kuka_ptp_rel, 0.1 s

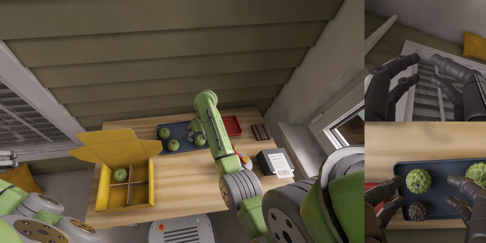R joints -6 -21 73 53 49 -132 -34, 476 -151 109, -1 1 -100, 2 100 1, 66, tips 19 -41 146, 18 41 146, -18 41 146, -18 -41 146. L joints 57 13 44 64 63 -137 -74, 411 620 208, 27 9 -96, -30 96 0, 16, tips 18 15 146, 18 -16 146, -18 -16 147, -18 16 147. Torso joints 726. Base. Camera 103 -9 802, 56 -9 -82, -15 -99 0

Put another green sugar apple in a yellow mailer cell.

R: PTP_REL {A1 0.29, A2 0.23, A3 0.02, A4 -0.15, A5 0.07, A6 -0.12, A7 -0.21}
R: GRIP(66.2)
L: PTP_REL {A1 0.08, A2 -0.04, A3 0.03, A4 0.02, A5 0.08, A6 -0.03, A7 -0.03}
L: GRIP(15.9)
